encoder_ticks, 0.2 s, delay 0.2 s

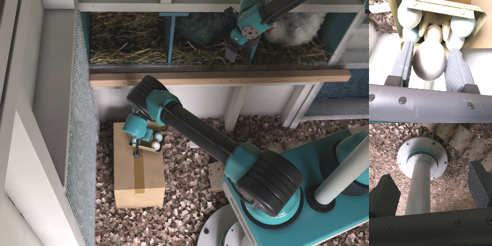R joints -30 42 116 -30 36 37, 530 0 900, 0 0 -100, 34 -94 0, 94. L joints 24 91 66 16 11 -82, 608 323 364, 21 -30 -93, 66 74 -9, 44. Camera -242 655 1929, 46 -29 -84, -40 -91 9
1707,2530,3366,1703,2458,2469,94,2323,3084,2800,2226,2175,1112,44

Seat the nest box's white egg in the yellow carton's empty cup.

1707,2530,3366,1703,2458,2469,94,2325,3098,2784,2219,2175,1116,41
